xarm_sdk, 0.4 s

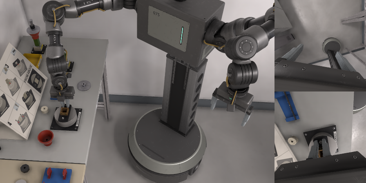R 549 -315 74, 0 0 -100, -55 83 0, 14. L 416 447 463, 0 0 -100, 0 -100 0, 110. Camera 1185 620 1413, -52 -39 -76, -60 80 0
right.set_servo_cartesian([549.3, -315.2, 73.7, 179.9, 0.2, -146.5])
right.set_gripper_position(105)
left.set_servo_cartesian([415.9, 447.2, 462.8, 179.9, 0.0, 0.0])
left.set_gripper_position(850)

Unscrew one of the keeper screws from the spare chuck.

right.set_servo_cartesian([550.7, -306.2, 73.3, 180.0, 0.2, -146.6])
right.set_gripper_position(100)
left.set_servo_cartesian([416.2, 444.8, 463.7, 180.0, 0.0, -0.1])
